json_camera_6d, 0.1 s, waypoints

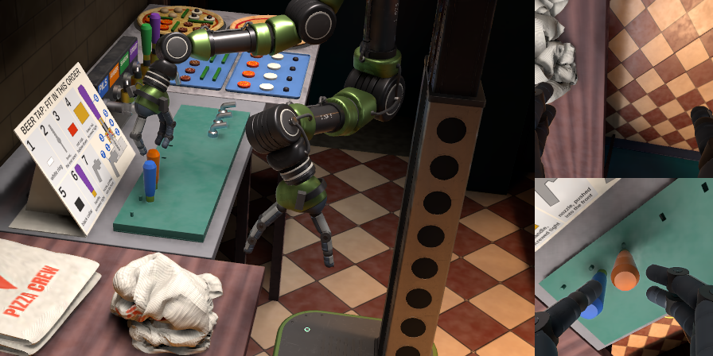R -273 -79 1865, -6 87 50, 61 -36 70, 42, tips 0 -30 146, 12 29 147, -12 29 147. L 41 135 1436, -18 92 35, 98 20 -4, 126, tips 0 75 145, 12 -74 147, -12 -74 147. Base. Camera 994, 6 -87 -50
{"right": {"position": [-0.273, -0.079, 1.865], "rotation": [-0.788, -0.348, 0.509, 0.613, -0.361, 0.702], "gripper": 0.042, "thumb": [0.000, -0.030, 0.146], "index": [0.012, 0.029, 0.147], "middle": [-0.012, 0.029, 0.147]}, "left": {"position": [0.041, 0.135, 1.436], "rotation": [0.103, -0.337, 0.936, 0.979, 0.201, -0.036], "gripper": 0.126, "thumb": [0.000, 0.075, 0.145], "index": [0.012, -0.074, 0.147], "middle": [-0.012, -0.074, 0.147]}, "base": [0.000, 0.000, 0.000]}

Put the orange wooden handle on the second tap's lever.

{"right": {"position": [-0.274, -0.064, 1.873], "rotation": [-0.783, -0.350, 0.514, 0.619, -0.358, 0.699], "gripper": 0.042, "thumb": [0.000, -0.030, 0.146], "index": [0.012, 0.030, 0.147], "middle": [-0.012, 0.029, 0.147]}, "left": {"position": [0.041, 0.134, 1.436], "rotation": [0.105, -0.344, 0.933, 0.980, 0.196, -0.038], "gripper": 0.126, "thumb": [0.000, 0.075, 0.145], "index": [0.012, -0.074, 0.147], "middle": [-0.012, -0.074, 0.147]}, "base": [0.000, 0.000, 0.000]}
